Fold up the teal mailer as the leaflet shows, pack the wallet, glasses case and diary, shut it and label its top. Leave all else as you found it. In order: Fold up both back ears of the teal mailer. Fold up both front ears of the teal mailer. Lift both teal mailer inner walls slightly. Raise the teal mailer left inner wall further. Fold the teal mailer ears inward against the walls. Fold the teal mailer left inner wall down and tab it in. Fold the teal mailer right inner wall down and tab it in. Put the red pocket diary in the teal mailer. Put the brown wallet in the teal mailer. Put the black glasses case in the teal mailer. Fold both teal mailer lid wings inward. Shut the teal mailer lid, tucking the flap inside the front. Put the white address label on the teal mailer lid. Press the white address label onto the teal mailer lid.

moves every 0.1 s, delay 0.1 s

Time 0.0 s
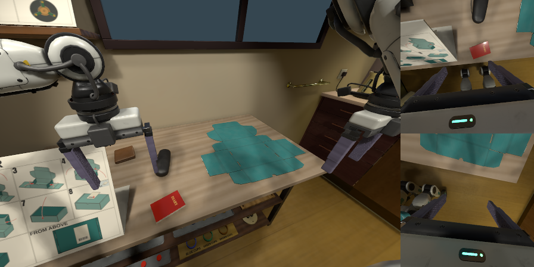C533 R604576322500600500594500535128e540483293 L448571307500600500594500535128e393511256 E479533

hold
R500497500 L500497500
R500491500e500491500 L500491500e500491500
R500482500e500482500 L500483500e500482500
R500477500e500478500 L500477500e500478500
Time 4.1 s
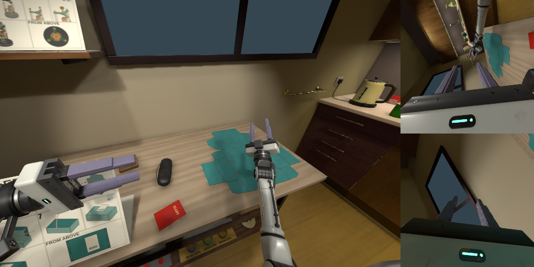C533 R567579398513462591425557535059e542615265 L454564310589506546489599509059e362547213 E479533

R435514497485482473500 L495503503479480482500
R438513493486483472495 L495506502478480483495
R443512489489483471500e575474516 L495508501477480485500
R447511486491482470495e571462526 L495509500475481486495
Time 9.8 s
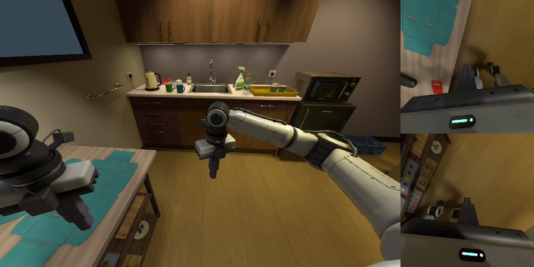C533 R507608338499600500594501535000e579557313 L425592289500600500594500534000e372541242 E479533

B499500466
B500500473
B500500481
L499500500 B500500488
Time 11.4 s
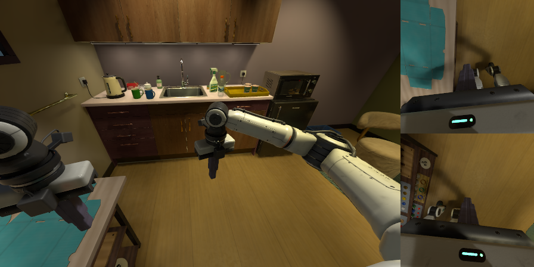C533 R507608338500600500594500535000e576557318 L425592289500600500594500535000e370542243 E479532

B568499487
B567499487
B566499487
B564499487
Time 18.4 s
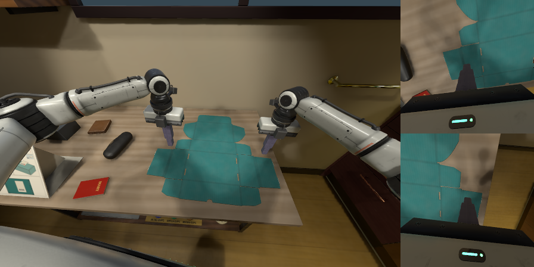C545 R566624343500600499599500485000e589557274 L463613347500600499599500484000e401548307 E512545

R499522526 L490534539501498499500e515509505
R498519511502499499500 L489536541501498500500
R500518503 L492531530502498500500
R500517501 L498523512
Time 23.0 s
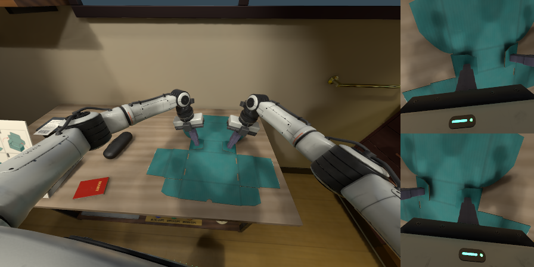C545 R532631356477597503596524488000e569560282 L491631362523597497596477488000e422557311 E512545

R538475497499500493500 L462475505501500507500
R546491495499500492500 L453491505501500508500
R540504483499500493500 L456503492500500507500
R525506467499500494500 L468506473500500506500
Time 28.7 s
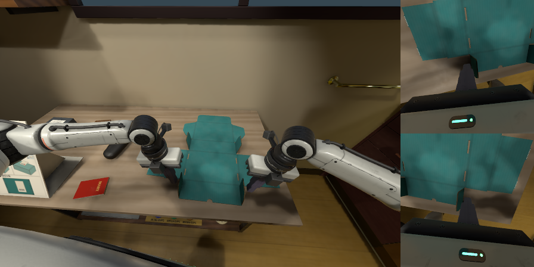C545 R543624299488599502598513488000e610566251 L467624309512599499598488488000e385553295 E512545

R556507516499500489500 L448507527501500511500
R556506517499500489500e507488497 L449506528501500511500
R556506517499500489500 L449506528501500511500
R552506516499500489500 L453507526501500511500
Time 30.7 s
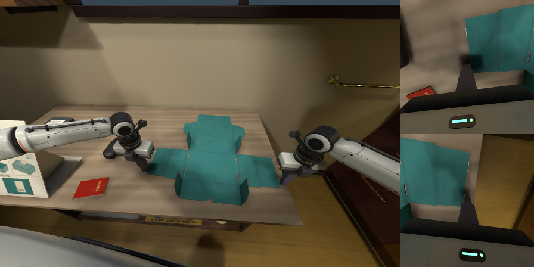C545 R580634309503600499599497487000e616562245 L433634328497600500599503489000e375550286 E512545

R478475502 L521474498
R473477503e495493512 L526476497
R470481503e493494514 L529480497
R474489503 L526489497
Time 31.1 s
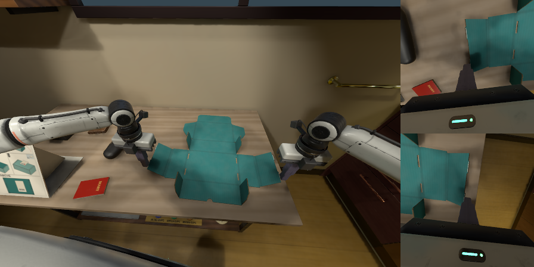C545 R575622311503600500599497487000e615558249 L438623327497600501599503489000e376548289 E512545

R483497502 L517497498
R502503499 L499502500
R517505497 L483504501
R524506497 L476506502
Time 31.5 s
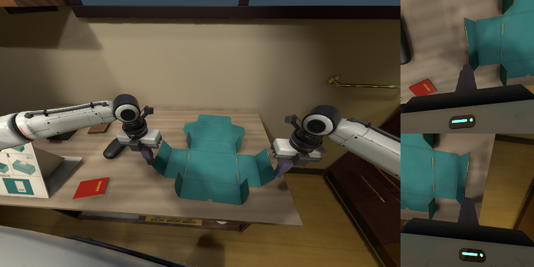C545 R570619311501600500599499488000e614558250 L443620326499600500599501488000e378547290 E512545

R520505498 L476507503501500499500
R495503502500500503500 L483508505506500496500
R467500505501500505500 L491508506512499494500
R454498506501500506500 L494507507514499493500
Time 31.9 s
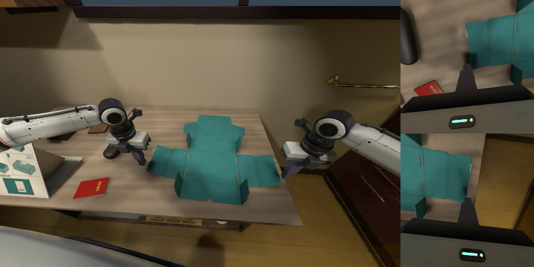C545 R575622310498600500599502488000e616558247 L434623328502600504599498488000e371546282 E512545

R452499506501500506500 L495507507514499492500
R453501506500500506500e484506519 L496507507514499492500
R454503505500500506500 L496507506514499492500
R454505506501500505500 L499510504512498492500
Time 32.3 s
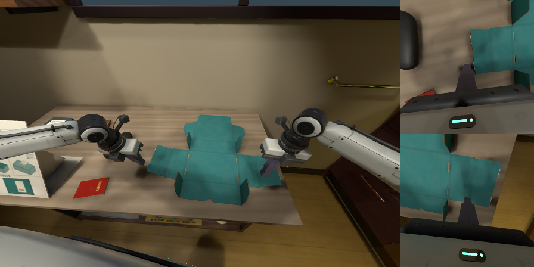C545 R554622313489599501599511488000e609561255 L432626331514596525599489488000e364544271 E512545

R455509505501500505500 L502514502509498491500
R455511505501500505500 L504516501508498490500
R456511505501500505500 L503515501507498490500
R456511504501500505500 L502508500504499494500
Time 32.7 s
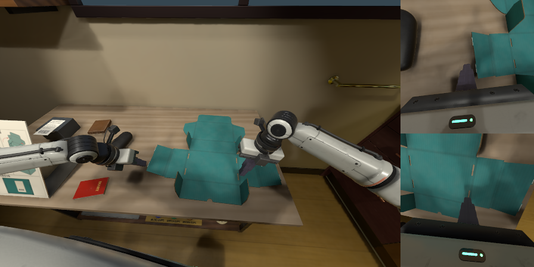C545 R534625316482598502598518488000e600566262 L432632332525588540597477489000e361542263 E512545

R459512504501500504500
R475514503
R492515501500500501500
R500516500e500503498 L500500500
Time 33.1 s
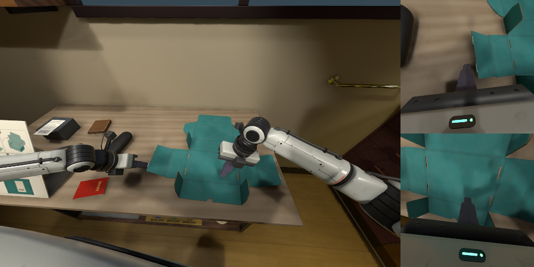C545 R518630318477597503596523488000e591571267 L433634332530585543595472489000e360542262 E512545

R501515500
R501509501
hold
hold
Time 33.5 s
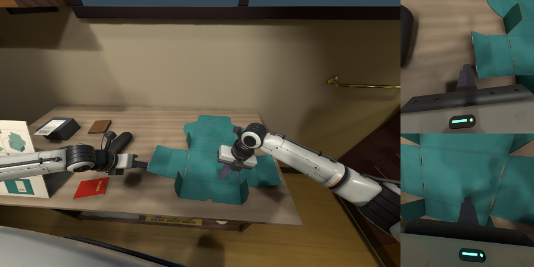C545 R518635318476597503596524488000e590572267 L433634333530585543595473489000e360542262 E512545

hold
hold
L510500501500500498500
L519500501500501495500
L517497501499501491500
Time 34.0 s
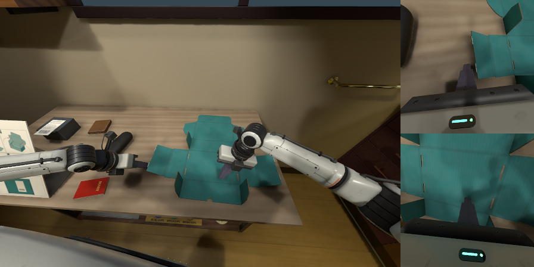C545 R518635318476597503596524488000e590572267 L434634333531585543595471488000e360542263 E512545

L513493500499500488500
L517489499499500486500
L521488498498500486500
L520489500499500490500
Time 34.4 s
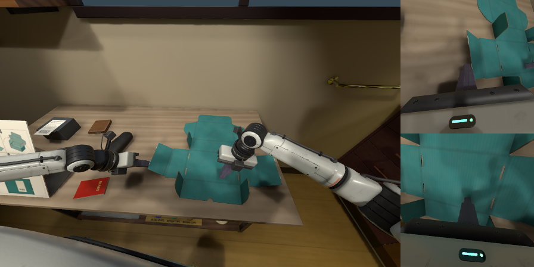C545 R518635318476597503596524488000e590572267 L441631332545579542589456489000e360542262 E512545

L520490499500500495500
L520481498499500498500
L520472498
L525470498
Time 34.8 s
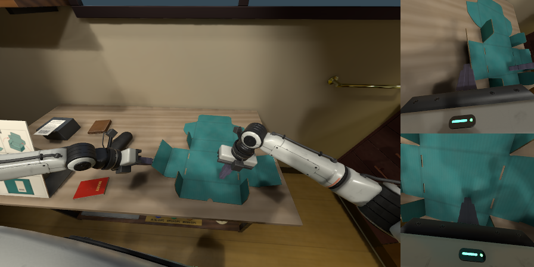C545 R518635318476597503596524488000e590572267 L449624331552575541584447490000e360542262 E512545

L529473498
L532478497
L535483497e511507525
L538489497e515511530
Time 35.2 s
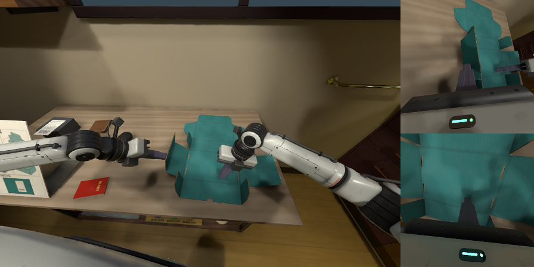C545 R518635318476597503596524488000e590572267 L461612330552575541584447490000e362544267 E512545

L539494497e519515532
L539501497
L536504497
L522504498
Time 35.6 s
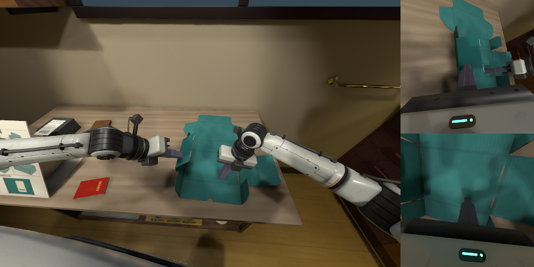C545 R518635318476597503596524488000e590572267 L478609328552575541584447490000e371550281 E512545

hold
hold
hold
R497506493 L496502494
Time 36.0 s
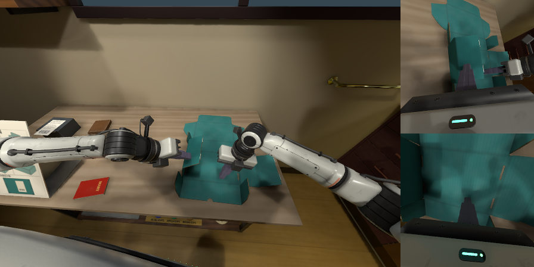C545 R518635318476597503596524488000e590572267 L484609327552575541584447490000e375553286 E512545

R494506487 L494502488
R492506481 L493502484
R492507479 L492502485
R495507485 L495502491
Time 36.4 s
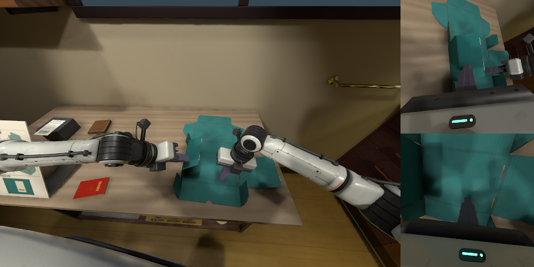C545 R516635315476597504596524488000e591573266 L482609323552575541584447490000e373552283 E512545

hold
hold
hold
L497485493494505497500
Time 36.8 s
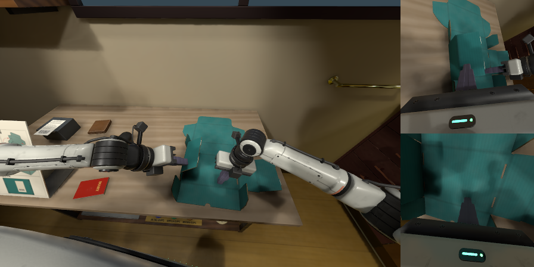C545 R515635312476597504596524488000e591574265 L481610320552575541584447490000e372552282 E512545

L496467486488510494500
L506467479486513492500
L524484470487516491500
R501493499 L537499463488518490500
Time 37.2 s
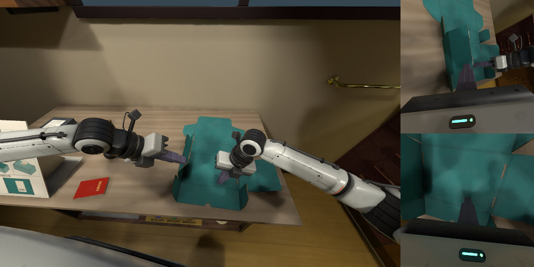C545 R515635312476597504596524488000e592574265 L481600315562575523579439488000e368545278 E512545

R504470503498502501500 L542507459488519491500e518514524
R511455512499506505512 L543509458488518491500e524517527
R520459518499511510500 L543510459489518491500
R527467522499515515528 L544512462491515493500
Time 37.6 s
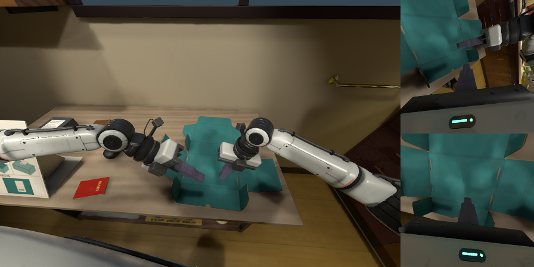C545 R517624314473596504595527484000e594570266 L499601296574567490565426480000e376551287 E512545

R533474526498519520500 L546513468494511495500
R535477528497521522517 L548514475496506497500
R535479528497521521500 L550516481
R528482526495521520507 L546520485500500500500e546518517
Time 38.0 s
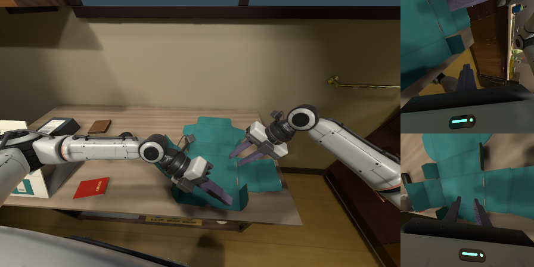C545 R531611325450585512576551459045e605569255 L519607282575559470555419478000e394563298 E512545

R519487523491520518500 L537527489e538517510
R509492520486519516503 L524537495
R499497517481518514500 L511548501
R495499516479517513503 L502542503
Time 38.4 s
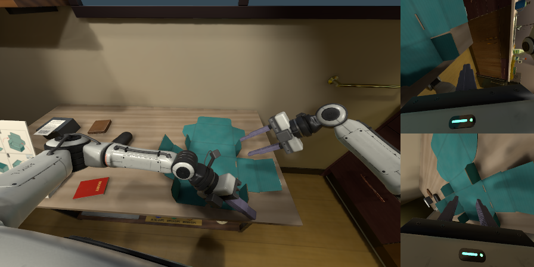C545 R540605335432571520542560432055e607570251 L536619276575559469554419478000e411572302 E512545

R494499516479517513500 L499520502
R494499516479517513503
R495499516479517513500e490500511 L499501501
R495499516479517513503e490500510
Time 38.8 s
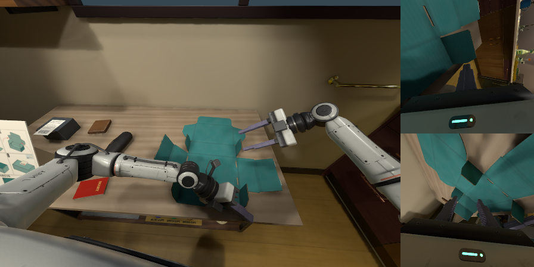C545 R538604343422560517506535406061e601571258 L537630276575559469554419478000e412577300 E512545

R495499516479517513500e489502509
R495500516479517513503e489503508 L500500500
R495499517479517514500e490503507
R495499518479517514504
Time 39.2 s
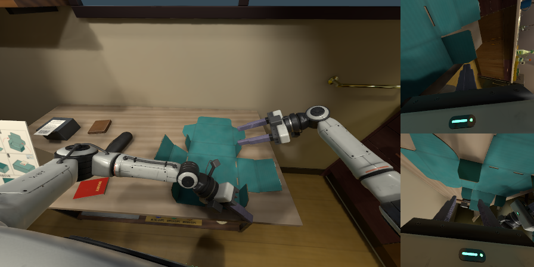C545 R536604351415549520477500403067e596573262 L537630277575559470555419478000e412577300 E512545

R496499518479517513500
R496499518479517513500
R496500517479517513500
R497504516480516512505
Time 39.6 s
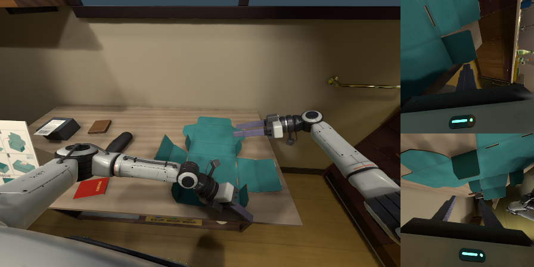C545 R534603358412539528459467415071e592574264 L537630277575559470555419478000e412577300 E512545

R497512514483514511500
R498526510488510507500
R499542504495505503500
R500540500499501501500
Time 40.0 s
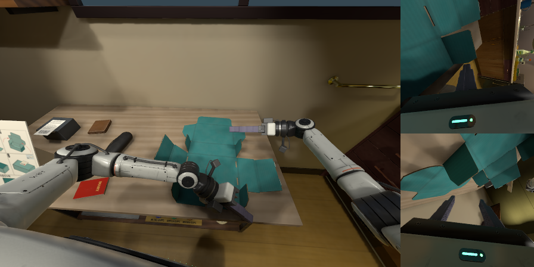C545 R533609364413533536451440437076e588577265 L537630277575559470555419478000e412577300 E512545

R500520500
hold
hold
hold
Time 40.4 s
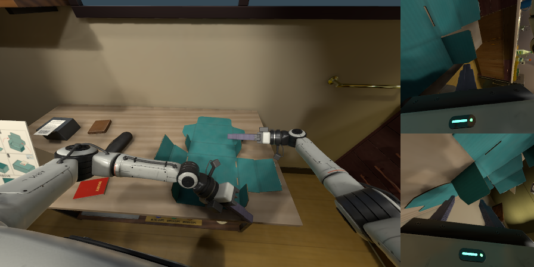C545 R533620364413532537451439437076e583578267 L537630277575559470555419478000e412577300 E512545

R499500495 L500500504
R498500490 L501500508
R499501488 L501500510
R498499488 L501500509
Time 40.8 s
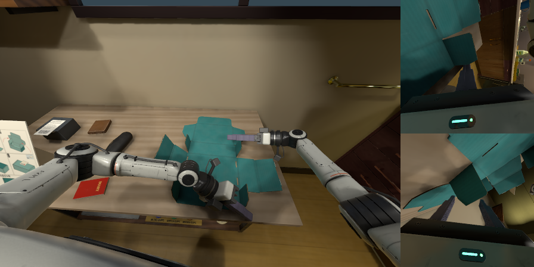C545 R533620362413533537451439438076e585581264 L537630278575559470555419478000e412577300 E512545

R498496487502498501500 L500500506
R498492486504496501500
R498491482506493501500e511501491
R498489477507491502500e510502490
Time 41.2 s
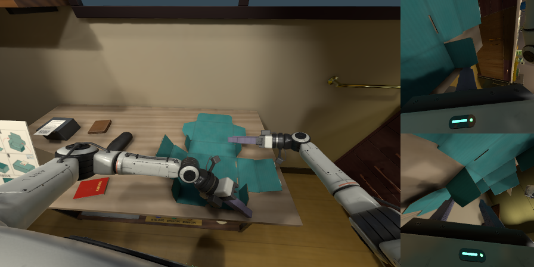C545 R532617357412531536452442434076e589583259 L537630280575559469554419478000e413576300 E512545

R498489473508490503500e508506487
R497491470510490503500e507507486
R497495467511489503500e506508485
R497499465511489503500e505509485
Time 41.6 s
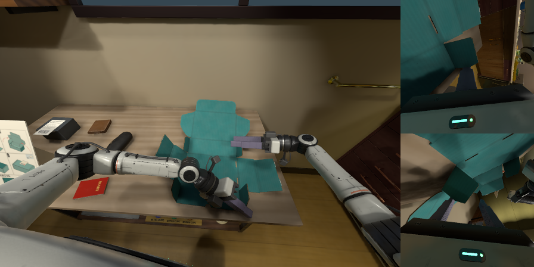C545 R531611347407524529463452420076e593585253 L537630280575559469554419478000e413576300 E512545

R497503465511489504500
R498506466511489504500
R498510469507492503500
R497512473503495502500
